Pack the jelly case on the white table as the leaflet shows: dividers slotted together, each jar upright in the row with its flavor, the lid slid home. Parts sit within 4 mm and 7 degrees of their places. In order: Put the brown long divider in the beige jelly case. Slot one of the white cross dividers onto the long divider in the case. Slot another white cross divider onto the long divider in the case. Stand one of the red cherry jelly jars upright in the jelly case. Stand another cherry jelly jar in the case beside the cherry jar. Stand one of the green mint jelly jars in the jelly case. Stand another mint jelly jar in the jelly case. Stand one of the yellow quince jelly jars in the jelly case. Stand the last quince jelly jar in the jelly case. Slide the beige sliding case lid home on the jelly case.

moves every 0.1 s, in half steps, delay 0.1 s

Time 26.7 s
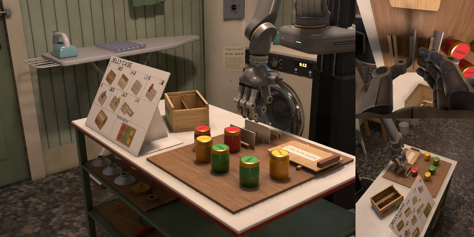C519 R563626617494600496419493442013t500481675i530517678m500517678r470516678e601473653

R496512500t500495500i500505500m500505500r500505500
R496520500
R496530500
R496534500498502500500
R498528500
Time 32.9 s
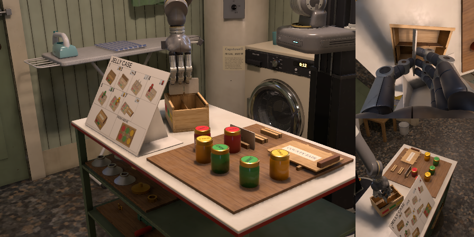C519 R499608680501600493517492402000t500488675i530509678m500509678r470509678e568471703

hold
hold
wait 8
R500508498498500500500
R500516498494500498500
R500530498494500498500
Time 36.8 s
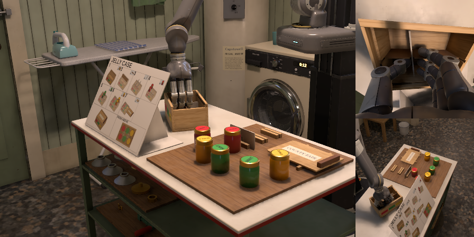C519 R499634680502599489517489402015t500478676i530517678m500517678r470517678e554486704

R502444498t500503500
R502438496
R502444496t500503500
R509458484500506500500
R522470465500516500500
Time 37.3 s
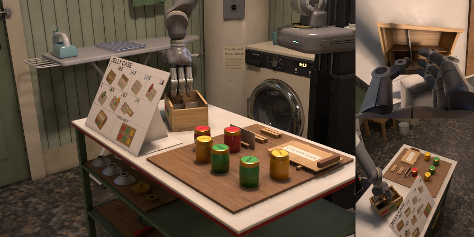C519 R499620680501599489517488402013t500480676i530517678m500517678r470517678e561478705

R534484448502526498500
R543494434502532498500e528482459
R549502426502534500500
R549506426502536500500
R549508428502536500500
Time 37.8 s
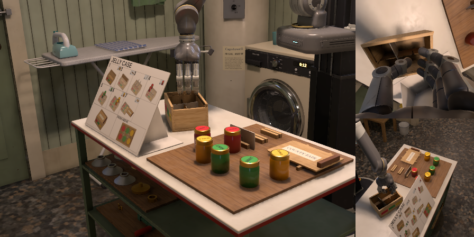C519 R509615665499599489493489401012t500481676i530517678m500517678r470517678e570472694

R549512428502534498500
R549512426502534498500
R549512426502536500500
R549512426502536500500
R549512426502534500500
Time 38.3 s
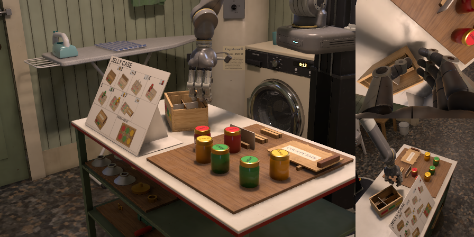C519 R522617646496600492459491409012t500481675i530517678m500517678r470517678e579471677

R547514428502534500500
R547514428500536498500
R545516430500534498500
R541520434502532500500
R535522444500528500500
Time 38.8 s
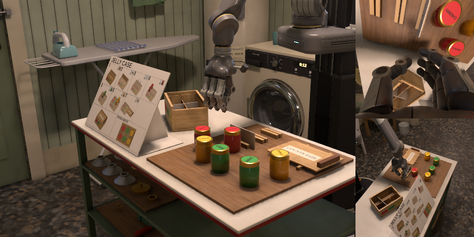C519 R536620626494600495431492428012t500481676i530517678m500517678r470517678e589474661

R526524455500522498500
R513524473500516498500
R501522488498510500500
R500514492498504500500
R502508494
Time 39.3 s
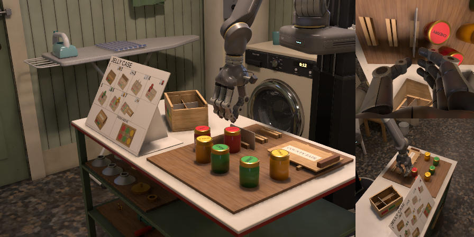C519 R543626615494600496418493443012t500481675i530517678m500517678r470517678e593479652

hold
hold
hold
hold
hold
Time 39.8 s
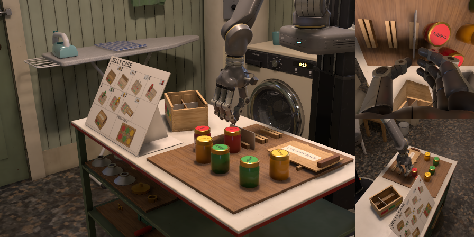C519 R543626615494600496418493443012t500481675i530517678m500517678r470517678e593479652

hold
hold
hold
R496504500
hold
hold
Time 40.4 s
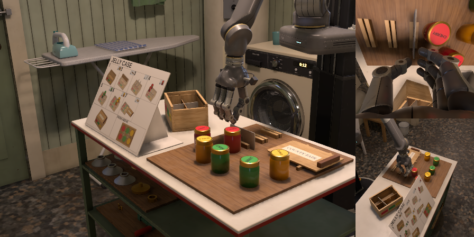C519 R543626615494600496418493443012t500481675i530517678m500517678r470517678e593479652

hold
R498512498
R498522498
R496530498500498500500
R496534498
R498528500
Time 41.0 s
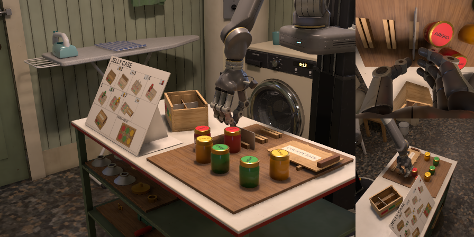C519 R543630615494600496419493442012t500481675i530517678m500517678r470517678e591481651

R500520500
hold
hold
R498504498
hold
hold
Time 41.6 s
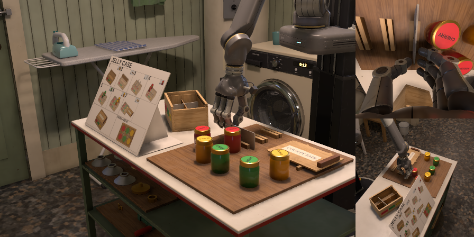C519 R543634615494600496419492442012t500481676i530517678m500517678r470517678e589484649

hold
Rt500504500i500495500m500496500r500495500
hold
Rt500504500i500495500m500496500r500495500
Rt500504500i500495500m500495500r500494500
Rt500504500i500495500r500495500
Rt500504500i500495500m500495500r500495500
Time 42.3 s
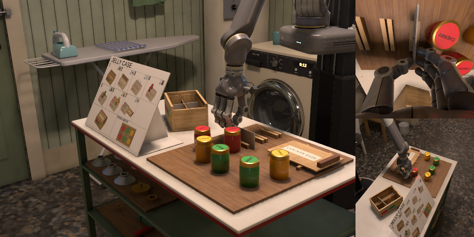C519 R543634615494600496419492442004t500485675i530512678m500512678r470511678e589484649

Rt500499500i500499500m500500499r500499500
Rt500504498i500498498m500498499r500498499
Rt500508496i500496497m500497498r500497498
Rt500511495i500494497m500495498r500495497
R494502504
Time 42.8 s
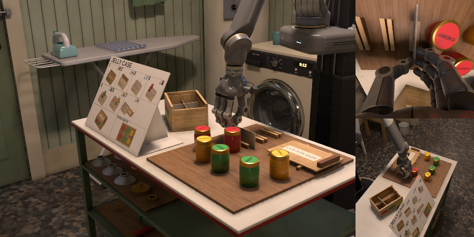C519 R543634615494600496419492442000t500487675i530510678m500510678r470507678e589484649

R485502515m500495498
R477502527r500499500e495488514
R472504535e489488520
R472504533e487488521
R479502523e493488516
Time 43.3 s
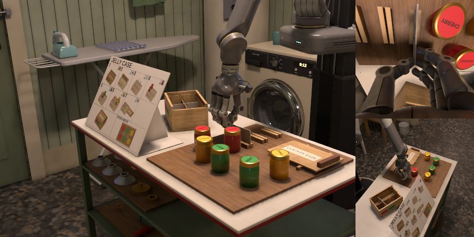C519 R539634620494600496419492443000t500488675i530509678m500510677r470503676e586483652

R487502511e502488510
R496504504e506490504
Re508492502
hold
hold
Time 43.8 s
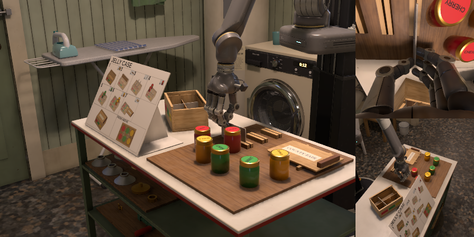C519 R536634624494600496419492442000t500488675i530509678m500510677r470503676e584483654

hold
Rt500504498i500497499m500497499
Rt500499500i500499500m500499500
Rt500498500i500502500m500502500r500502500
Rt500497500i500503500m500503500r500503500
Rt500497500i500504500m500504500r500505500
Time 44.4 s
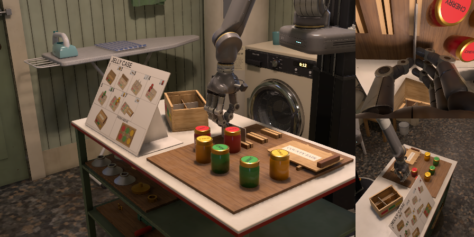C519 R536634624494600496419492442001t500486675i530510678m500511678r470503676e584483654

Rt500496500i500504500m500504500r500505500
Rt500497500i500504500r500509501
Ri500503500m500503500r500508501
Rt500498501r500507502
Ri500502500
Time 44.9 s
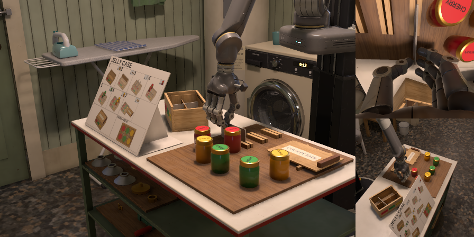C519 R536634624494600496419492442010t500483675i530516678m500516678r470513677e584483654

R500502494r500503501
R507502486
R515504475
R522504467
R520502467
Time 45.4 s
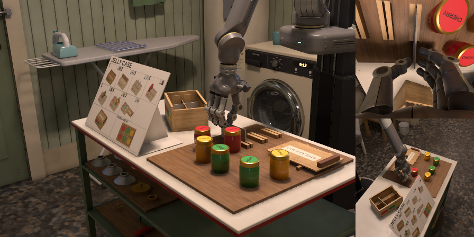C519 R539634620494600496419493442012t500481676i530517678m500517678r470517678e586483653

R513502477
R507504488
hold
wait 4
Rt500505500i500496500m500496500r500496500
hold
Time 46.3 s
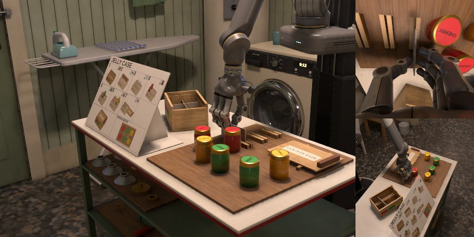C519 R542634616494600496419492442012t500481676i530517678m500517678r470517678e589484650

Rt500505500i500496500r500496500
Rt500505500i500495500m500496500r500496500
Rt500505500i500495500m500496500r500496500
Rt500505500i500495500m500496500r500496500
R498496498t500500499i500499500m500495500r500495500
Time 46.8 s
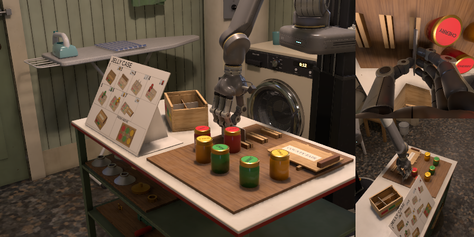C519 R542634616494600496419492442001t500487676i530511678m500512678r470512678e589484650

R498484498500498500500t500507497i500497499m500498499r500497499
R496464502500496500500t500514493i500493497m500494497r500494497
R490444510500492500500t500521490i500490496m500492496r500493496
R477436523500484500500i500490495
R462444540500474498500m500491496r500491496
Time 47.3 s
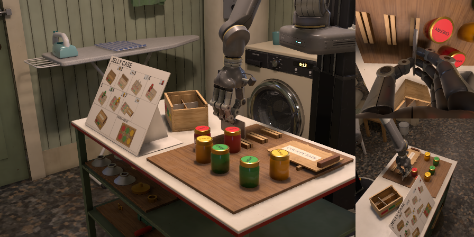C519 R541625617493600495421492439000t500489676i530510678m500510678r470510678e591478654

R454460552500466498500
R449472554502462498500
R452478552502464500500
R452482552500464500500e484482547
R454486552500464498500
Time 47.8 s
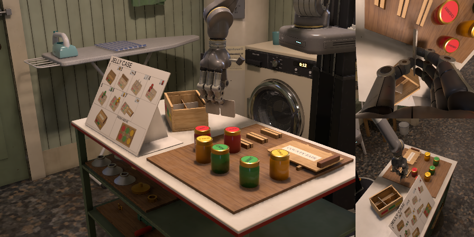C519 R529613631495600494443492418000t500489676i530510678m500510678r470510678e585471669

R454486550502464500500
R454488552502464500500
R454488552500464500500
R454488550500464500500
R454488548502464500500
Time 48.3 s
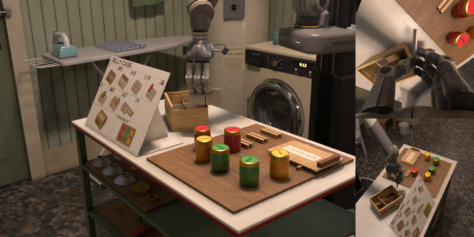C519 R517609647498600493476492403000t500489676i530510678m500510678r470510678e578469681

R456492546502464500500
R460494544500466500500
R468498537500472500500
R475504529502476502500
R479512521502482502500
